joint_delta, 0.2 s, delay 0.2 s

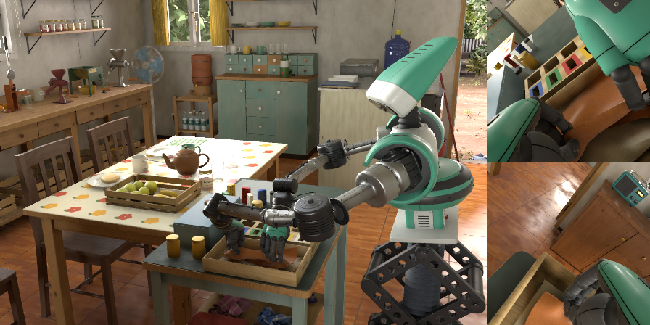R joints 80 -4 -90 78 80 -52 -13, 379 250 854, 1 -1 -100, -4 100 -1, 0, tips 14 54 119, 19 60 126, 4 60 123, -13 56 121, -28 58 109. L joints 72 55 -71 76 114 -73 -77, 525 258 850, -1 -1 -100, -2 100 -1, 0, tips 20 -48 119, 21 -61 125, 5 -45 125, -13 -48 122, -28 -86 110. Torso joints 241. Base. Camera -79 1595 1594, 38 -88 -29, -92 -39 -2

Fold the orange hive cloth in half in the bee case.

R489476495470495509493500t505518489i500478491m501495498r500500500l500501500 L491501503483503499479500t499481489i499518493m500508496 B500500500
